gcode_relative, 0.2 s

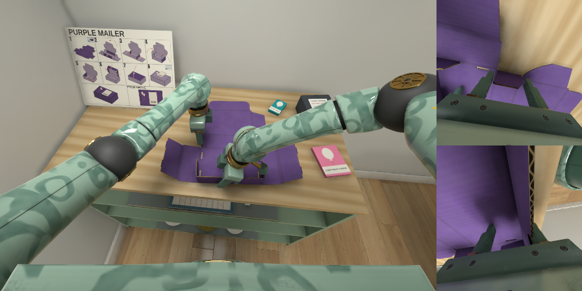R 408 -10 816, 4 35 -94, -100 4 -3, 61. L 563 65 847, 0 0 -100, 100 -2 0, 64. Base. Head 0 55. Camera 125 0 1397, 57 0 -82, 0 -100 0

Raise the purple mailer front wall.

T1 G91 G1 X0.0 Y0.0 Z0.0 A0.0 B0.0 C0.0 S60.3
T2 G91 G1 X-7.2 Y0.2 Z-2.0
